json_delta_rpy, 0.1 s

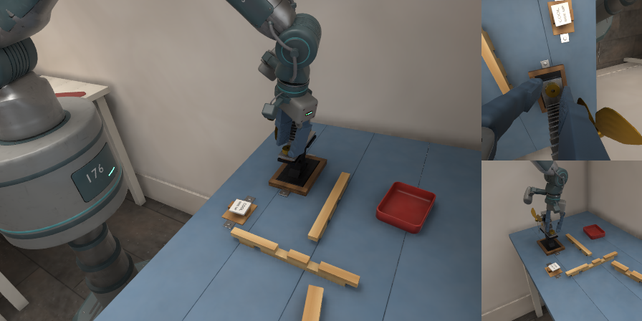R 624 120 934, -17 17 -97, -69 68 24, 34. Base. Camera 733 -509 1340, -28 77 -58, 96 25 -12

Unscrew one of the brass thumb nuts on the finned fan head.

{"arm": {"position": {"x": 3.3, "y": 0.7, "z": 0.3}, "rotation": {"roll": 0.1, "pitch": 0.5, "yaw": -11.7}}}
